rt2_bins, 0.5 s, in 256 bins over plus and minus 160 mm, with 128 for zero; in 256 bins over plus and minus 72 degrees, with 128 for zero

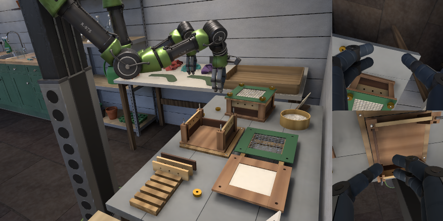R 594 73 216, -2 -13 -99, -23 -96 13, 14, tips 0 -16 145, 12 15 147, -12 15 147. L 405 399 203, 0 0 -100, 8 100 0, 41, tips 0 30 145, 12 -29 146, -12 -29 146. Base. Camera 715 -913 565, -32 86 -40, 95 31 -10

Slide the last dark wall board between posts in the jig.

0 104 51 111 130 128 128 226 128 128 128 128 128 128 128 128 128 128 128 128 128 128 128 172 128 128 128 128 128 128 128 128 128 128 128 128
